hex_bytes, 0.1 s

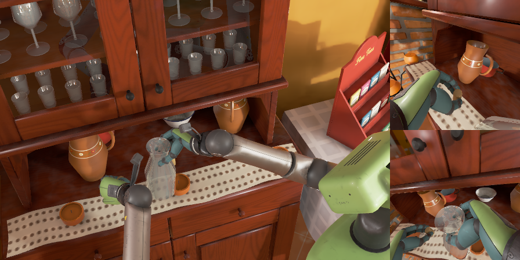R -141 1034 940, -73 66 -15, -19 1 98, 46, tips 14 15 125, 20 74 125, 5 78 126, -13 76 122, -27 69 110. L -267 1114 903, 9 71 69, 99 1 -14, 18, tips 15 -30 124, 24 -62 125, 6 -62 126, -10 -42 56, -22 -41 51. Camera 1249, -3 71 71, 100 4 0

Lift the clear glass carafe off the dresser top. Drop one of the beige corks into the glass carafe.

7788137387A87FE84DAC68008008008008008008008008008008008008008008008D78A178E78E7FB878F7E800800800800800800800800800800800800800800800
